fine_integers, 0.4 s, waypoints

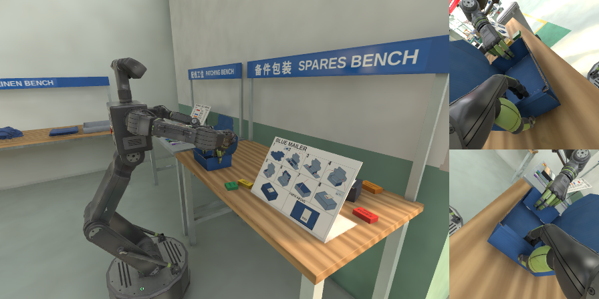R 479 -142 51, 5 6 -100, 1 100 6, 6, tips 15 44 123, 23 66 124, 6 65 123, -11 45 58, -22 42 51. L 481 108 51, 3 -7 -100, 0 100 -7, 43, tips 15 -19 124, 24 -74 125, 7 -79 126, -10 -43 62, -22 -40 57. Base. Camera -118 -1263 543, 47 83 -31, 86 -50 -3
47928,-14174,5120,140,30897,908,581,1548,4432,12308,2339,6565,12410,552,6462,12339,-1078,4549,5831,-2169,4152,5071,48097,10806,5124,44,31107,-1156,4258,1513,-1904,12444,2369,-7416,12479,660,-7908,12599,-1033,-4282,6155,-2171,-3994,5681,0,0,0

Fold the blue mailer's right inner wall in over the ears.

47772,-14341,4217,260,31158,916,0,1931,7270,10738,2224,5513,12078,529,5458,11917,-1076,4447,5731,-2140,4167,5067,47977,10917,2673,33,31184,-1084,3934,1501,-1959,12444,2361,-7334,12579,645,-7494,12529,-1034,-4030,6515,-2143,-3958,5812,6,5,0
